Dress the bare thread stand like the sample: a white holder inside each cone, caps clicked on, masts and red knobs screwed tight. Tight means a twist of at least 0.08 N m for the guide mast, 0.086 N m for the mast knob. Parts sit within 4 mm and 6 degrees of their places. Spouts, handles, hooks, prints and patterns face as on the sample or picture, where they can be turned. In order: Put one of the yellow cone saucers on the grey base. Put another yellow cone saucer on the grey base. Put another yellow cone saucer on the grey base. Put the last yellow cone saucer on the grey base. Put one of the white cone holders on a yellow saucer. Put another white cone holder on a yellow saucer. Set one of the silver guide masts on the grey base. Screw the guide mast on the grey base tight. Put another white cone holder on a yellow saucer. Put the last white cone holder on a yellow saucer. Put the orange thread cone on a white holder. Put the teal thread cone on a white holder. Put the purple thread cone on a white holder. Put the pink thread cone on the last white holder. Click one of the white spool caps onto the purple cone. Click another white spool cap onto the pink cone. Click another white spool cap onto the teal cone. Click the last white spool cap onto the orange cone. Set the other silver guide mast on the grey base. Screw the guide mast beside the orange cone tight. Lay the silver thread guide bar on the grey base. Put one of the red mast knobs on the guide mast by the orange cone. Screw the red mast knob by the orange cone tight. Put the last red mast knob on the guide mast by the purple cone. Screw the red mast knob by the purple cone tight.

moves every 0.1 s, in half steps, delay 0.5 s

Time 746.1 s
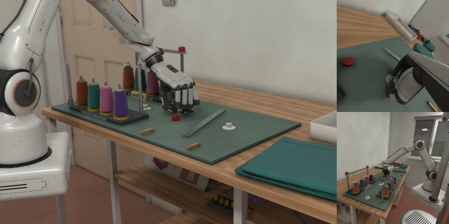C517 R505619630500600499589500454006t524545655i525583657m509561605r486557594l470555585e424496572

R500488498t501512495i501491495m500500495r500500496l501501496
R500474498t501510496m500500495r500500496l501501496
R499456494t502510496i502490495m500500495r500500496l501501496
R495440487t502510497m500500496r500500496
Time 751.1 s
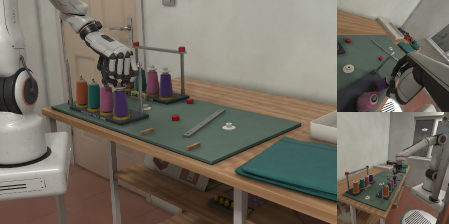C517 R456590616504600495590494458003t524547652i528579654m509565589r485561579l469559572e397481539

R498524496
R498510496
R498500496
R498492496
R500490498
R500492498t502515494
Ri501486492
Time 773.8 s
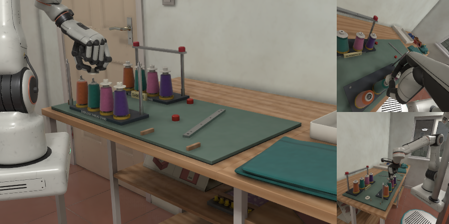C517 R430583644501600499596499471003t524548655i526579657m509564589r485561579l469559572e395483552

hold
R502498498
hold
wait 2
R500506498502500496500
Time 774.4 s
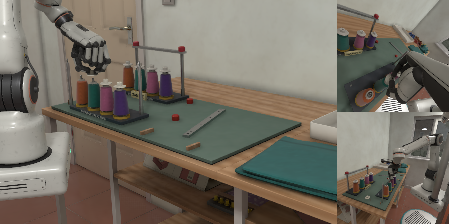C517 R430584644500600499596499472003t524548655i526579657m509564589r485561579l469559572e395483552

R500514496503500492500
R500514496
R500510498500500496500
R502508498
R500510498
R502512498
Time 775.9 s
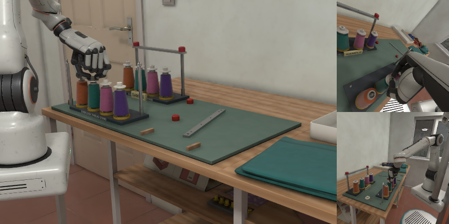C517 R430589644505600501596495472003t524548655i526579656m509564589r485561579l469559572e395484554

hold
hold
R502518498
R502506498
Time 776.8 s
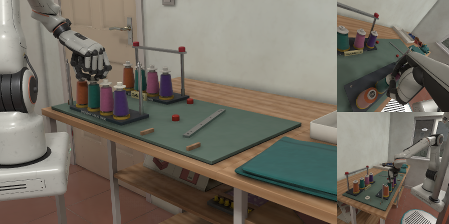C517 R430590644505600502596496472003t524548652i527580654m509564589r485561579l469559572e395484554

Rt503515493
Rt502512495i501490495
R502498500t501504498i500496498
Rt500499500i500501500
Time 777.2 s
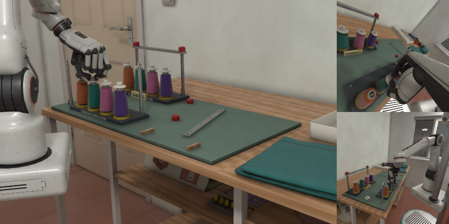C517 R430589644505600500596495472002t523548654i527579656m509564589r485561579l469559572e395484554

Rt500499500
R500496498t500499500i500502500
Rt500498499i500502499
Rt501495499i500507499m500499503r500499502l500499502
R500498498t501495500i498508500m500499508
Rt501499500m500499508r500497508l501497507
Rt500502500m499500509r500498506l501499505
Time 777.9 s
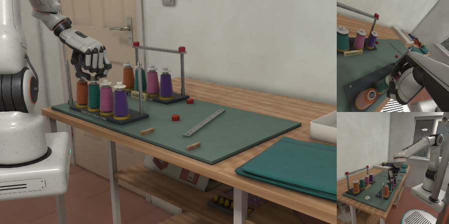C517 R430589644505600501596495472006t523545655i527581657m509564589r485561579l469559572e395484554

Rt500503500m499499508l502497505
R500498500m500499506r500500503l502498504
R499484506m500500503r500500503
R498474520m500500502r500500503l501500503
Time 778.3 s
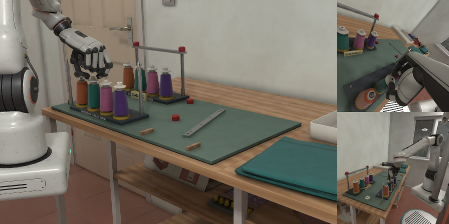C517 R430588644505600500596495472014t524541655i526588656m509563595r485560582l468558574e395484554

R495492548500502502500r500500503
R491524571500504504500r500500503l500501502
R490540585
R489540587500504502500r500499502
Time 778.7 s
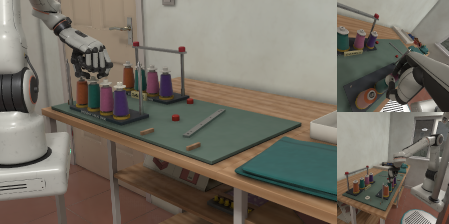C517 R430588644505600500596495472011t524543655i525590657m509562604r486558589l470554581e395484554

R489540587502504502500
R489542587502502502500
R489540587502502502500
R489540589504504502500
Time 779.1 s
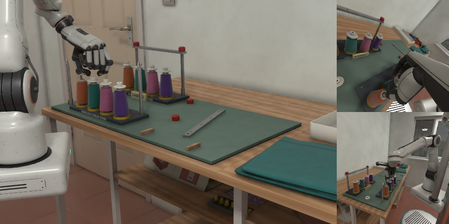C517 R428589657503600500595497470011t524544655i525590657m509562605r486558593l470555584e394487563

R490540583504502504500
R491540573502502504500
R495536548
R498532522504500500500
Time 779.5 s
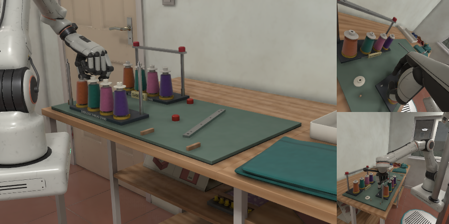C517 R426598676502600498595497467011t524544655i525590657m509562605r486557594l470555584e394497583

R500518504
R500508500
R500500500
hold
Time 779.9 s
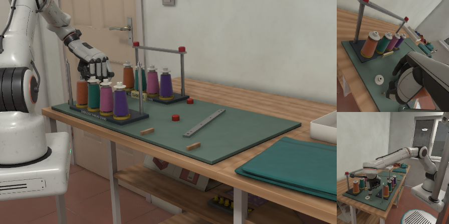C517 R424606693500600498594499465011t524544655i525590657m509562605r486557594l470555584e393513599

hold
R508512505
R515526512
R517534512500498500500
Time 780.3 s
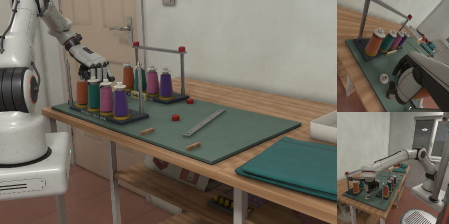C517 R424610695500600499594500465011t524544655i525590657m509562605r486557594l470555584e393516602

R513530509
R508526505
R504522500
R500510498
hold
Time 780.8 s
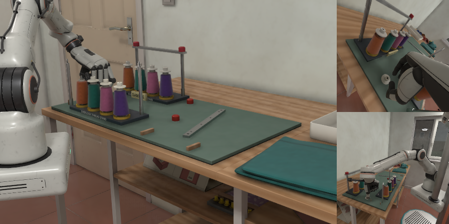C517 R425613696500600499594500465011t524544655i525590657m509562605r486557594l470555584e394518604

Rt501499501
hold
Rt500502501i500497500
R500502498t500504501i500495500
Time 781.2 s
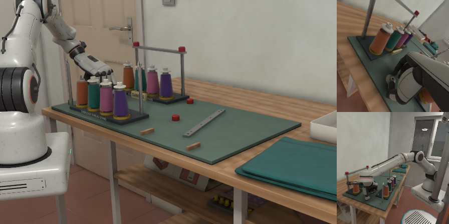C517 R427619698500600499594500466011t524544655i525590657m509562605r486557594l470555584e394522606

R500504498t500504500i500499499
R500504498
Rt501501499i501494497m500500499r500500499l500500499
Rt501504498i502490496m500500496r500500496l501501497
Rt501507497i502486495m500500495l501501496
Rt501508497i502488495m500500495r500500496l501501496
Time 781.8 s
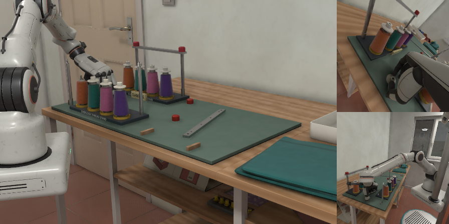C517 R427619698500600500594500466009t524545655i525590658m509562605r486557594l470555584e394521606

Rm500500495r500500496l501501496
Rm500500496r500500496
Rm500500496r500501496l500501497
Rm500500496r500501496l500501497
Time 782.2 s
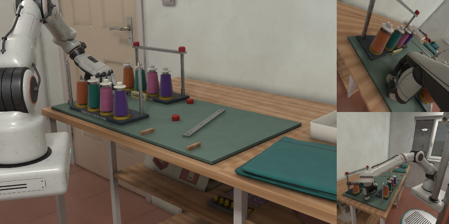C517 R427620698500600500594500466008t525546654i525589657m509562604r486557593l470556583e394522606

R500500498m500500496r500501496l500501497
Rm500500496r500501496l500501497
hold
Rm500502498r499502498l500501498
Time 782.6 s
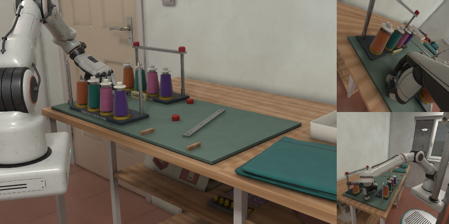C517 R427620698500600500594500466007t525547653i525589657m509562597r486557587l470557578e394522606

R498498498
hold
R500500498m500501499r500502499
hold
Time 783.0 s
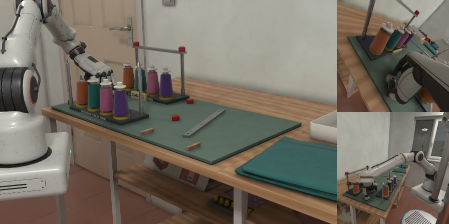C517 R427620698500600500594499466007t525547653i525589657m509562592r486558582l469558574e394522606

hold
hold
R500496498t500504499i501494497
R500494498t501500500i500499500
R500490498t500499500i500501500
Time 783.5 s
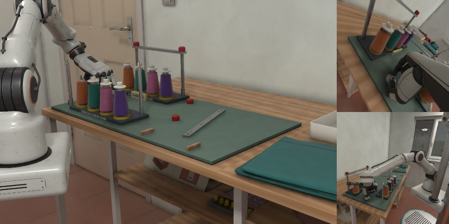C517 R427620698500600500594500466008t525547653i525589657m509564589r486561580l469559572e394522606

R500486498t500498500
R500484498i500502500m500499504r500499502l500499502
R500484498t500498501i500501499m500499508r500500505l501496504
R500490498m500499508r500498505l500499506
R500494498t500499502m500500508r500497509l501499504
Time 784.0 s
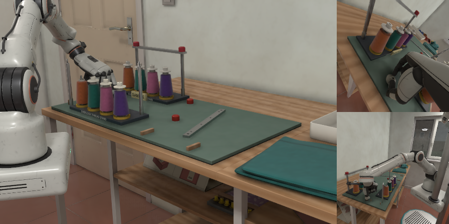C517 R427619698500600500594500466008t525547653i525588657m509565589r486561580l469559572e394521606

Rm500499507l500501505
Rm500499507r500499507
Rt500499500r500500503l500500502
Rr500500502l500500502
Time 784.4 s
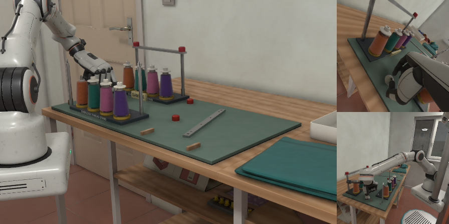C517 R427616698500600500594500466011t525545653i525590657m509563595r486560583l469557575e394520605

R500498498r500500501
R497488494l501500502
R493474489l501499501
R487462487
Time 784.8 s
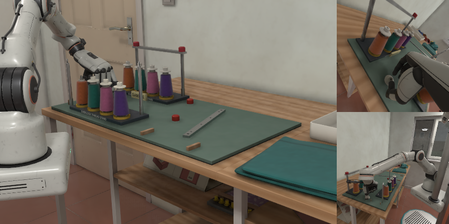C517 R427616698500600500594500466011t525544655i525590657m509562604r486557592l469557581e394520605

R485462485l500499501
R489484487
R497508494l501499501
R500514498
R500504498
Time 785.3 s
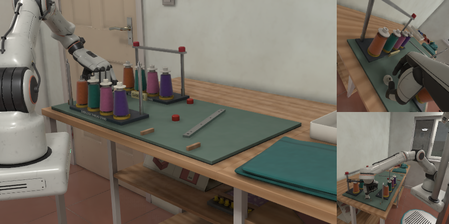C517 R426613697500600500594500466012t525543655i525590657m509562605r486557594l469557583e394518604

hold
R500498498
hold
hold
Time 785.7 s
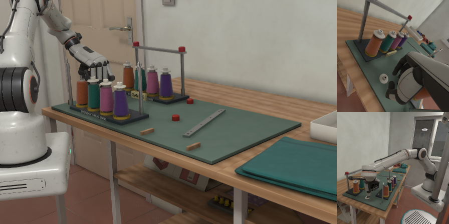C517 R424610695500600500594500466012t525543655i525590657m509562605r486557594l469556584e393516602

hold
R510510505
R517522512500502500500
R519530512
R513530507
R508526503
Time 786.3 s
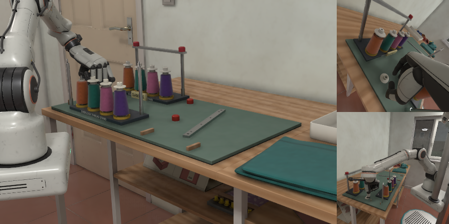C517 R424611695500600500594500466012t525543655i525590657m509562605r486557594l470555584e393516602

R502520500
R500510498
R498502498
hold
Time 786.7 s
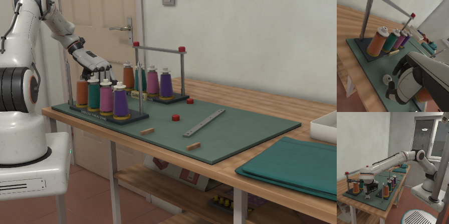C517 R427615697500600499594500465012t525543655i525590657m509562605r486557594l470555584e394520605

Rt499500501
hold
Rt500504501i500495500
R500502498t500504500
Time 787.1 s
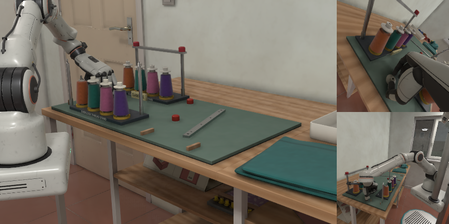C517 R428620697500600500594500465012t525543654i525590657m509562605r486557594l470555584e395522606

Ri499500500
Rt500499500i500498499
Rt501502499i501495498m500500499r500500499l500500499
Rm500500496r500501497l500501497
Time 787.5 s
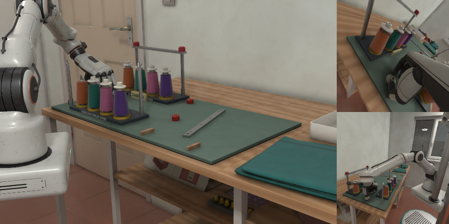C517 R428620697500600500594500465011t524544654i525590657m509562605r486557594l470555584e394522606

Rr500500496
Rm500500496r500500496l500501497
R500502498t500503499i500497499m500500497r500501497
Rt500503499i500497499m500500497r500501497l500500498
Rt500504499i500497499m500500497r499501497l501500498
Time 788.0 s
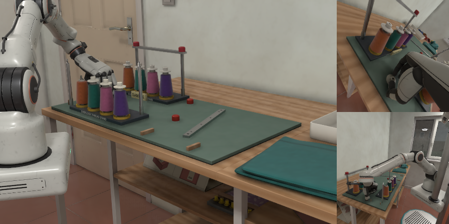C517 R428619697500600500594500465009t524546654i525589657m509562604r486557593l470555584e394522606

Ri501497499m500500497r499501497l501501497
R500498498t501505499i501496500
Rm500501498r500501498l500501498
R500498498t501506498i500495499m500501498r500501498l500500498
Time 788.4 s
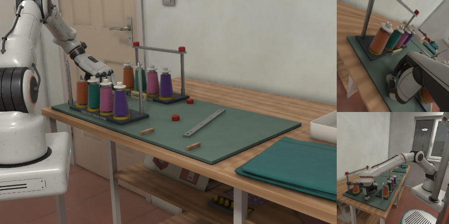C517 R428620697500600500594500465005t524547654i526584655m509562599r486558588l469557580e394522606

Rt501508497i500494498m500501497r500501498
Ri501493498r500501498l501500498
Rt501509497i501493497m500500498r500501498
Rt501510497i501492497m500500498r500501498l500501498
